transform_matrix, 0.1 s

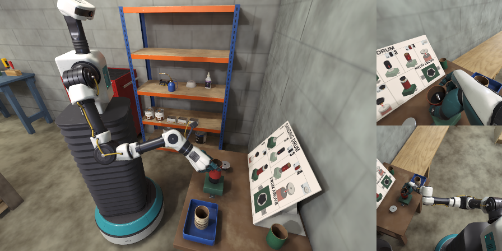R 561 -449 155, 72 18 -67, 25 -97 1, 32, tips 16 15 125, 15 79 125, 6 45 64, -10 42 58, -22 41 52. Base. Camera 355 -982 717, 13 83 -54, 99 -16 -1
matrix: 0.651 0.251 0.716 0.561 0.174 -0.968 0.182 -0.449 0.739 0.006 -0.674 0.155; gripper: 0.032; thumb: 0.016 0.015 0.125; index: 0.015 0.079 0.125; middle: 0.006 0.045 0.064; ring: -0.010 0.042 0.058; little: -0.022 0.041 0.052
base: 0.000 0.000 0.000

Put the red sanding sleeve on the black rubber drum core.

matrix: 0.650 0.251 0.717 0.561 0.174 -0.968 0.181 -0.448 0.740 0.007 -0.673 0.131; gripper: 0.029; middle: 0.006 0.044 0.064; ring: -0.010 0.042 0.057; little: -0.021 0.041 0.052
